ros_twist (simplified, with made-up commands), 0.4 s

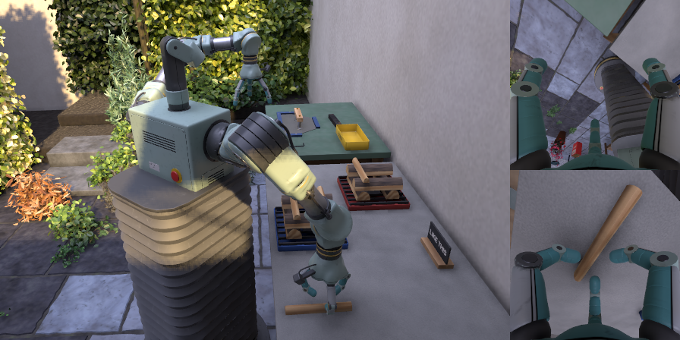R -38 -555 883, -1 0 -100, 75 66 0, 47, tips 0 -31 133, 27 15 133, -27 15 133. L 522 132 1152, 0 0 -100, 26 -97 0, 142, tips 0 82 147, 71 -41 147, -71 -41 147. Base. Camera -686 -880 1624, 68 57 -46, 63 -78 -4

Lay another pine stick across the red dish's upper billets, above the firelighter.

right_twist: {linear: {x: 0.003, y: 0.002, z: -0.042}, angular: {x: -0.02, y: -0.01, z: -0.02}}
right_gripper: {position: 0.047}
right_thumb: {thumb_x: 0.000, thumb_y: 0.000, thumb_z: 0.000}
right_index: {index_x: 0.000, index_y: 0.000, index_z: 0.000}
right_middle: {middle_x: 0.000, middle_y: 0.000, middle_z: 0.000}
left_twist: {linear: {x: 0.000, y: 0.000, z: 0.000}, angular: {x: 0.00, y: 0.00, z: 0.00}}
left_gripper: {position: 0.142}
left_thumb: {thumb_x: 0.000, thumb_y: 0.000, thumb_z: 0.000}
left_index: {index_x: 0.000, index_y: 0.000, index_z: 0.000}
left_middle: {middle_x: 0.000, middle_y: 0.000, middle_z: 0.000}
cmd_vel: {linear: {x: 0.000, y: 0.000}, angular: {z: 0.000}}
